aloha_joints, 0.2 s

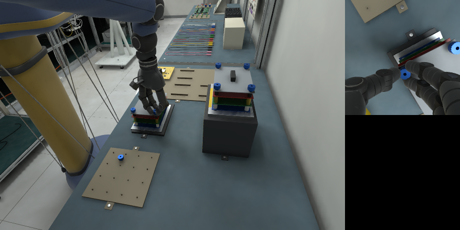R joints 67 70 -93 119 -71 -19 5, 532 -439 105, 0 1 -100, -65 76 0, 5, tips 0 -14 176, 15 14 177, -15 14 178. Torso joints 893. Base. Camera 570 -1029 538, 3 78 -62, 99 -10 -7
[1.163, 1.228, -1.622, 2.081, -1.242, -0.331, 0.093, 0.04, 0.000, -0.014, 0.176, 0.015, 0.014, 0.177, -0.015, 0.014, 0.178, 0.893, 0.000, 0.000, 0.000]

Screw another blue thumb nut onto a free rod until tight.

[1.138, 1.231, -1.592, 2.084, -1.251, -0.337, 0.507, 0.00, 0.000, -0.005, 0.173, 0.015, 0.007, 0.175, -0.015, 0.007, 0.176, 0.893, 0.000, 0.000, 0.000]
